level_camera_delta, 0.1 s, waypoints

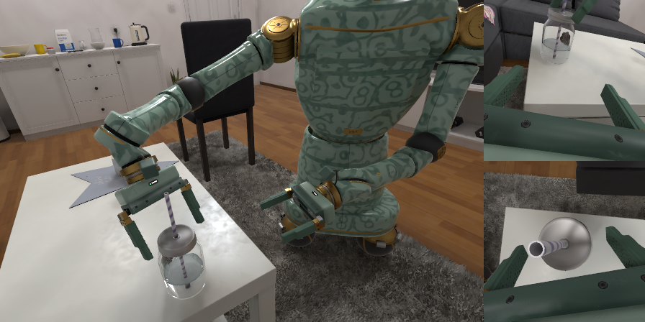R -151 348 387, 37 87 -32, -65 0 -76, 110. L 51 400 477, -93 19 -31, -32 0 95, 110. Camera 944, -3 46 89, 100 6 0

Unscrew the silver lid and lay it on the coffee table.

R503504498500500500500 L500499500
